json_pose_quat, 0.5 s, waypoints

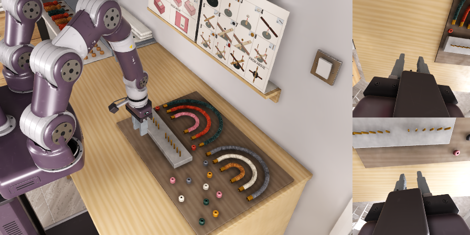R 356 -62 141, -1 0 -100, 15 -99 0, 31. L 430 311 224, 12 4 -99, -5 -100 -5, 36. Base. Camera 36 -864 973, 37 64 -67, 86 -50 0
{"right": {"position": [0.356, -0.062, 0.141], "rotation": [0.000, -0.997, -0.074, 0.003], "gripper": 0.031}, "left": {"position": [0.430, 0.311, 0.224], "rotation": [0.022, -0.998, 0.026, -0.059], "gripper": 0.036}, "base": [0.000, 0.000, 0.000]}

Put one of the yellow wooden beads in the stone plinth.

{"right": {"position": [0.392, -0.209, 0.111], "rotation": [-0.002, -0.937, -0.349, 0.001]}, "left": {"position": [0.472, 0.302, 0.206], "rotation": [0.123, -0.943, 0.131, -0.280]}}
